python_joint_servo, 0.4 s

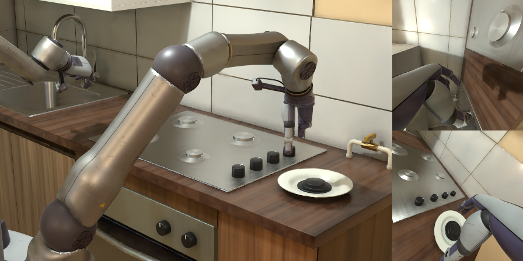R joints 7 23 70 2 52 -37, 577 -377 142, 2 0 -100, 92 40 1, 106, tips 16 -12 135, 28 115 137, 6 116 138, -11 31 88. L joints 7 9 122 -126 34 66, 553 411 152, 25 69 -67, -96 24 -11, 42, tips 16 -7 137, 26 -94 138, 6 -36 98, -11 -31 88. Camera -714 -1162 654, 73 61 -31, 65 -76 0
right.servo_j([0.117, 0.405, 1.226, 0.029, 0.910, -0.651])
right.gripper.move(0.106)
right.move_thumb(0.016, -0.012, 0.135)
right.move_index(0.028, 0.115, 0.137)
right.move_middle(0.006, 0.116, 0.138)
right.move_ring(-0.011, 0.031, 0.088)
left.servo_j([0.116, 0.163, 2.133, -2.202, 0.594, 1.154])
left.gripper.move(0.042)
left.move_thumb(0.016, -0.007, 0.137)
left.move_index(0.026, -0.094, 0.138)
left.move_middle(0.006, -0.036, 0.098)
left.move_ring(-0.011, -0.031, 0.088)

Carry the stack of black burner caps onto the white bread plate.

right.servo_j([0.114, 0.395, 1.230, 0.027, 0.920, -0.646])
right.move_index(0.028, 0.116, 0.137)
right.move_middle(0.005, 0.116, 0.138)
right.move_ring(-0.011, 0.030, 0.087)
left.gripper.move(0.041)
left.move_thumb(0.016, -0.006, 0.137)
left.move_index(0.027, -0.094, 0.138)
left.move_middle(0.005, -0.036, 0.098)
